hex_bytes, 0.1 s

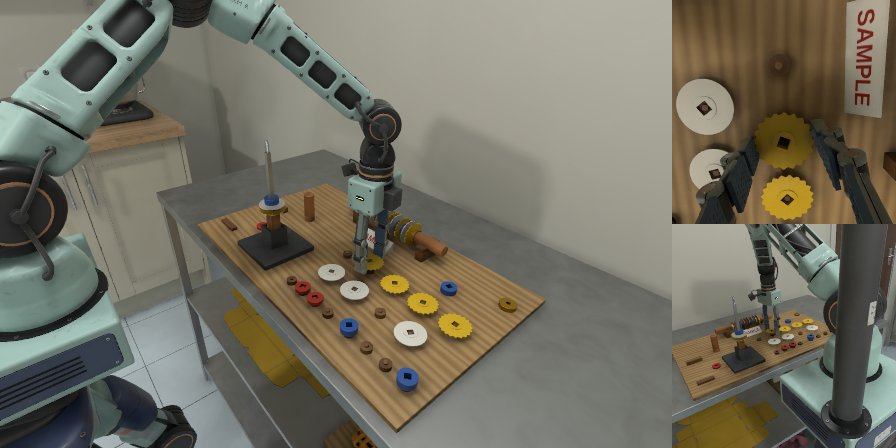R 75 458 656, 0 100 0, 63 0 77, 55. Base. Camera 510, 0 50 86, 100 -1 0

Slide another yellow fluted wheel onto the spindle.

8697DA72D7FA8027D3A7F800800800
